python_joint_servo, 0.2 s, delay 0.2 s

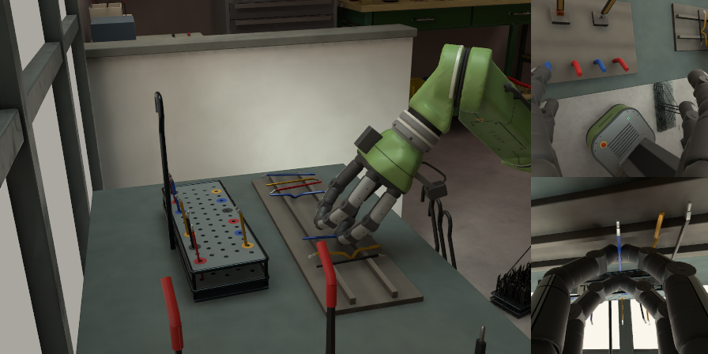R joints 11 -7 16 118 18 -110 -31, 511 -354 40, 51 -40 -77, 64 77 2, 0, tips 18 -7 147, 18 8 147, -18 6 146, -18 -6 146. L joints -2 33 12 86 153 155 -166, 601 38 140, 11 -58 -81, -59 -69 41, 126, tips 18 74 147, 18 -74 147, -18 -74 147, -18 74 147. Torso joints 659. Base. Camera 1067 92 394, -65 -67 -37, -71 70 -3
right.servo_j([0.187, -0.123, 0.283, 2.057, 0.320, -1.915, -0.542])
right.gripper.move(0.000)
right.move_thumb(0.018, -0.007, 0.147)
right.move_index(0.018, 0.008, 0.147)
right.move_middle(-0.018, 0.006, 0.146)
right.move_ring(-0.018, -0.006, 0.146)
left.servo_j([-0.029, 0.580, 0.207, 1.500, 2.673, 2.710, -2.906])
left.gripper.move(0.126)
left.move_thumb(0.018, 0.074, 0.147)
left.move_index(0.018, -0.074, 0.147)
left.move_middle(-0.018, -0.074, 0.147)
left.move_ring(-0.018, 0.074, 0.147)
torso.move(0.659)
base.move(0.000, 0.000, 0.000)

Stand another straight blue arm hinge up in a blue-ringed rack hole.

right.servo_j([0.316, -0.078, 0.363, 2.062, 0.544, -2.019, -0.141])
right.move_thumb(0.018, -0.003, 0.145)
right.move_index(0.018, 0.002, 0.144)
right.move_middle(-0.018, 0.002, 0.145)
right.move_ring(-0.018, -0.002, 0.145)
left.servo_j([-0.029, 0.582, 0.211, 1.498, 2.667, 2.718, -2.910])
torso.move(0.658)
